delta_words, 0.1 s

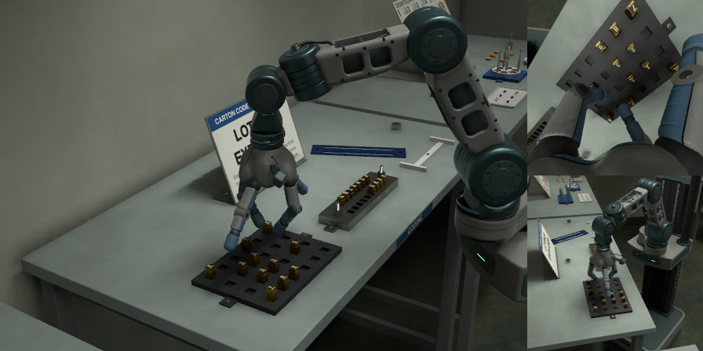R -5 620 1129, 0 100 1, -84 -1 55, 21, tips 0 -20 157, 124 0 138, 0 20 157, -124 0 138. Base. Camera 1604, -1 42 91, 100 3 0

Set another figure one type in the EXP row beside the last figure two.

R left 26 down 18 near 26 tipnear 1 open 1t500500500i499500500m500500500r500500499 B500500500
